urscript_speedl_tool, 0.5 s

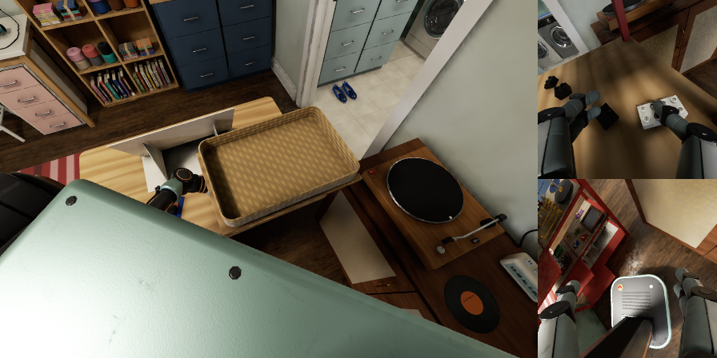R 207 904 -18, -14 81 57, 85 39 -34, 126, tips 0 -75 146, 12 74 147, -12 74 147. L -95 783 373, 83 54 12, -4 29 -96, 73, tips 0 45 146, 12 -45 146, -12 -45 146. Base. Camera 1669, 0 88 48, 100 0 0

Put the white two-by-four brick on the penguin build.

speedl(in_tool([0.000, 0.000, 0.000, 0.00, 0.00, 0.00]), a=5) # right
rq_move(0) # right
set_thumb([0.000, 0.000, 0.000]) # right
set_index([0.000, 0.000, 0.000]) # right
set_middle([0.000, 0.000, 0.000]) # right
speedl(in_tool([-0.056, 0.042, -0.093, -0.33, -0.19, 0.19]), a=5) # left
rq_move(95) # left
set_thumb([0.000, 0.002, -0.002]) # left
set_index([0.000, 0.000, 0.000]) # left
set_middle([0.000, 0.000, 0.000]) # left
set_base([0.000, 0.000, 0.000])
